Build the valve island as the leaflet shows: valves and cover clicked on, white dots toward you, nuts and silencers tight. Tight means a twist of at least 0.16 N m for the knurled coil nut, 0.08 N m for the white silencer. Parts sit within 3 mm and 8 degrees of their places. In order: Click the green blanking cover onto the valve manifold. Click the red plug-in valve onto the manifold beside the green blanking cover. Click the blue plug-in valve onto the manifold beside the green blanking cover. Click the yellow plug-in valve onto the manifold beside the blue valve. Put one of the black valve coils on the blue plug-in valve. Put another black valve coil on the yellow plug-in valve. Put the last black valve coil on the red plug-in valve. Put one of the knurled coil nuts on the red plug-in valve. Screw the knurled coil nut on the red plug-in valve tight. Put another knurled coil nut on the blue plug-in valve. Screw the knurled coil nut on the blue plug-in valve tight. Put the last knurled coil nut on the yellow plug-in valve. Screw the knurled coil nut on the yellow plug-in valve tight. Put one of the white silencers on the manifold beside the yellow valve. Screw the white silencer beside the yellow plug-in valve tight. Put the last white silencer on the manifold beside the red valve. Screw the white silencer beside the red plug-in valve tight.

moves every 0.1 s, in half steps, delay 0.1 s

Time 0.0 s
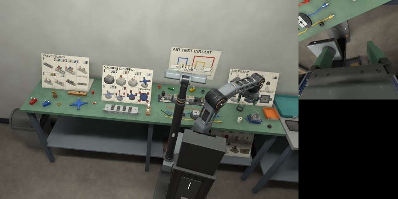C543 R684756521500600500596500472094e610714482

hold
R500494500
R500482500e500482500
R500466500e500464500
R500454500e500454500
R500446500e501456501
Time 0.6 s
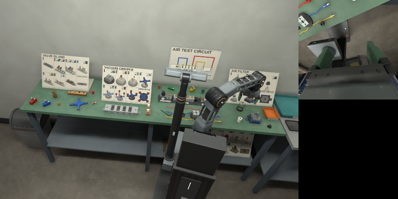C543 R684750521500600500596500472094e610708482

R500448500e501458501
R500458500e500458500
R500460500e500458500
R500458500e500458500
R500462500e500458500
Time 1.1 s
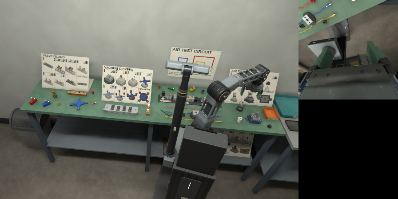C543 R684738521500600500596500472094e610697482

R500476500e499462499
hold
hold
hold
hold
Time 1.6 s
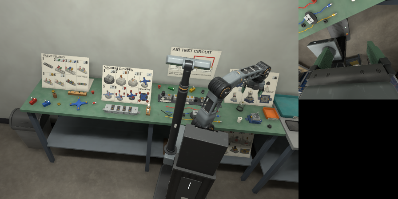C543 R684735521500600500596500472094e610692482

hold
B501500503
B504500516
B508500535
R499500504 B512501551
B514501557
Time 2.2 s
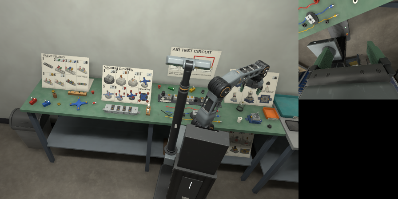C543 R681735528500600500598500478094e609692485

B513501552
B509500538
B505500518
hold
R503500497
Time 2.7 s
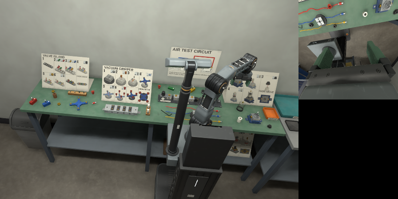C543 R672735544500600500600500492094e607692491

hold
hold
hold
R483500517500500500460
R463500536500500500460
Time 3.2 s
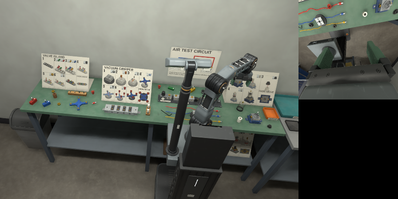C543 R672735544500600500600500491094e607692490

R438500560500500500460
R424500574500500500460
R417500581500500500465
R415500585
R415500585
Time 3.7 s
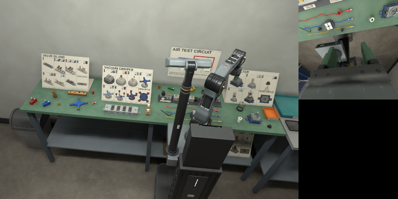C543 R655735561500600499600500491057e606692493

R415500585
R415500582
R414500584
R414500584
R415500585
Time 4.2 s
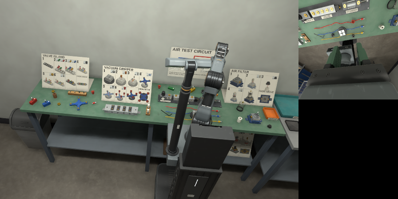C543 R632735583501600499600499491044e606694505

R417502584
R414502584501498501500
R414500584501492501500
R415500585501484501500
R417502584501476501500
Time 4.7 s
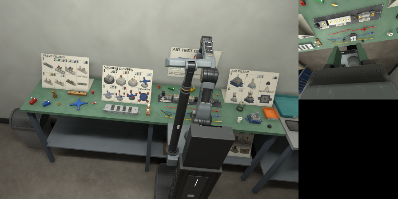C543 R610734604500600499600499495044e603702524

R417502584501472501500
R415500585510470502500
R415502585521468502500
R418512582530466502500
R422528578531468500500
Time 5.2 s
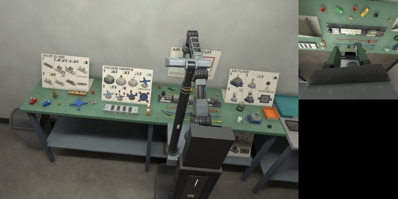C543 R588735626499600509598499521044e594719545

R438560566520468500500
R454588547504468496500
R477610528489468494500
R490620513482468493500
R500624503477468494500
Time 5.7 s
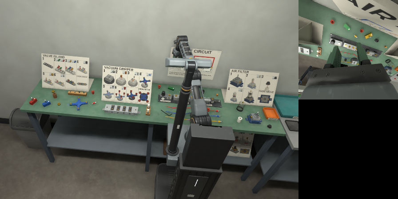C543 R576755638498599513588496548044e589730552

R501620499479468495500
R500622500485468496500
R500620500492468497500
R500616500497470500500
R500616500500470500500
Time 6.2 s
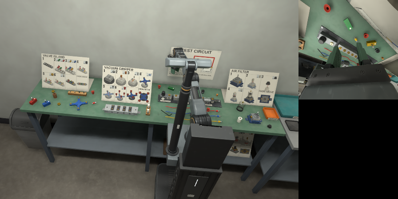C543 R576787638500600499570501571044e589737555

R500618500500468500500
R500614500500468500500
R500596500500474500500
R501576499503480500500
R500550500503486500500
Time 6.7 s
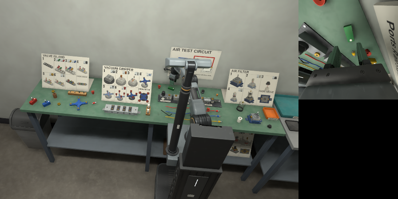C543 R576815638500600499549501587044e588744558

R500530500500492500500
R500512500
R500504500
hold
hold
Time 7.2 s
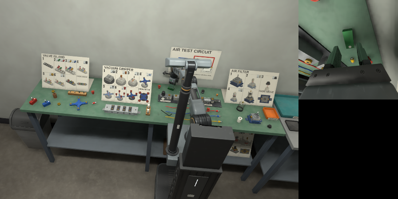C543 R576821638500600499545501590044e588746559

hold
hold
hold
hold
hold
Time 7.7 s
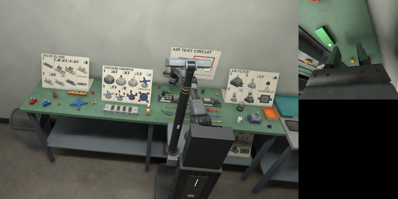C543 R576821638500600499545501589044e588746559

R482498487500492500500
R462498473500486500500
R450498462500480500500
R450498462500480500500
R461500471500484500500
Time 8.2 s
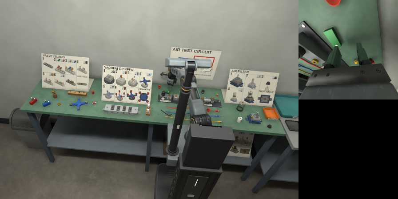C543 R568821632500600499535501594044e584739555

R475500483500490500500
R490500493
hold
hold
hold
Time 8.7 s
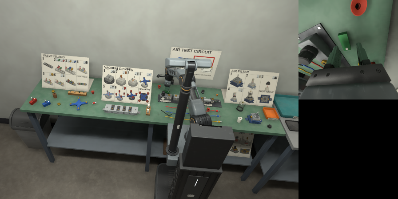C543 R563821629500600499529501596044e582737554

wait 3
R497512494500496500500
R493522490500492500500
R493528490500492500500
R494528494
R497528497500498500500
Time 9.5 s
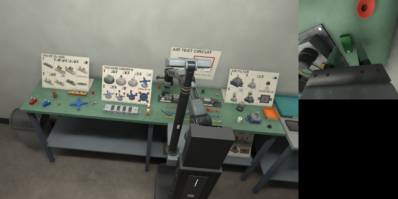C543 R562825627500600499525501597044e581739554

R499528499
R501522499
R500514500
R500506500
hold
